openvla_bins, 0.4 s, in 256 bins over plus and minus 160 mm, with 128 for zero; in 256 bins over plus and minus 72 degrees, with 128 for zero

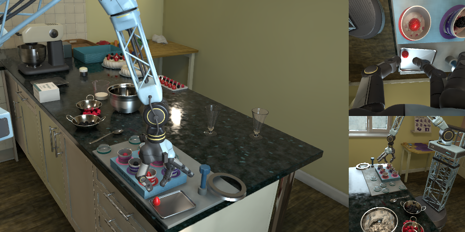R -63 235 1150, -2 91 42, 85 -21 49, 29, tips 0 -27 176, 30 125 157, 0 25 178, -30 125 157. Camera 782, 5 -91 -41

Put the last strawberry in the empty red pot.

131 139 127 128 128 129 47 128 128 128 128 128 128 128 128 128 128 128 128
